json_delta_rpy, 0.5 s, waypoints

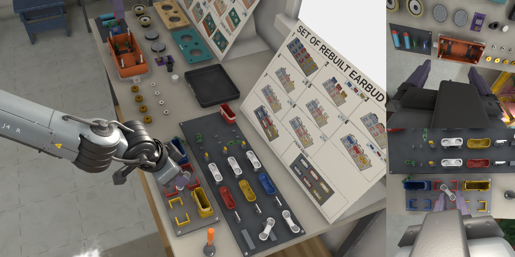R 233 -318 820, 44 8 -89, 18 -98 0, 25. L 240 270 945, 0 0 -100, 0 -100 0, 94. Base. Camera 87 -785 1552, 24 61 -75, 93 -36 0

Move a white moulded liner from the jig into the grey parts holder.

{"right": {"position": {"x": 1.2, "y": -1.1, "z": -12.2}, "rotation": {"roll": 3.6, "pitch": -17.7, "yaw": -0.5}}, "left": {"position": {"x": 0.4, "y": 0.0, "z": 0.1}}}
